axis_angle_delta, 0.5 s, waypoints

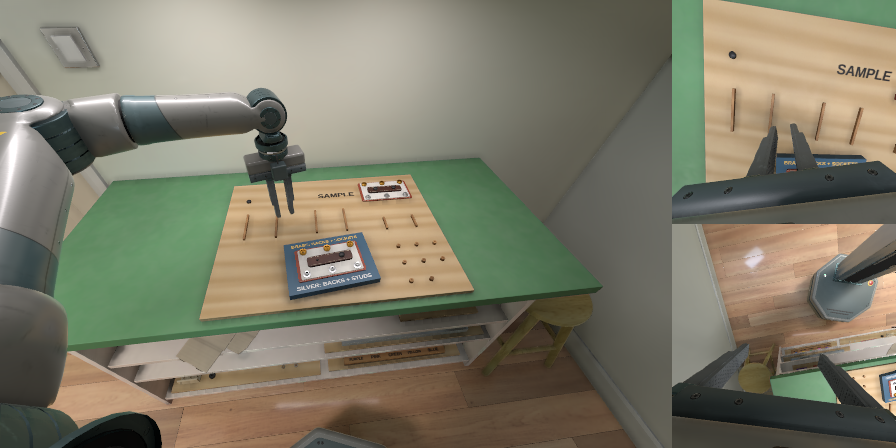R 347 -493 319, 0 0 -100, 0 100 0, 128. L 621 265 78, -1 -1 -100, 58 -82 0, 24. Base. Head 12 44. Camera 134 17 544, 70 15 -70, 22 -98 0

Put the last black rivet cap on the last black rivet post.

right position: 0.0 0.0 0.0; rotation: -0.89 -0.46 0.05 0.1
left position: 7.6 15.0 -2.2; rotation: 0.60 -0.79 0.10 0.4
base: 0.0 0.0 0.0
